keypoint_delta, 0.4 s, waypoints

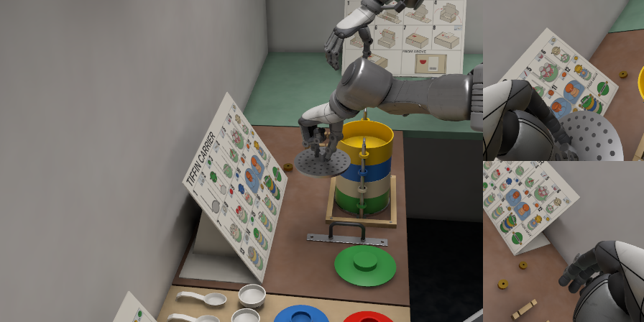R 255 687 1586, 0 100 0, -97 0 -24, 71, tips 12 8 134, 25 95 135, 7 95 135, -11 95 131. L 129 711 1153, 0 100 0, 75 0 -66, 0, tips 17 -39 134, 17 -64 136, 7 -48 68, -11 -47 60. Base. Camera 950, -4 53 85, 100 7 0

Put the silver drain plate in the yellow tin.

R500500501505500500496500498t500500500i500501500m500501500r500501500 L567454605500500510500500491t502486495i502515495m500500500r500500500 B500500500
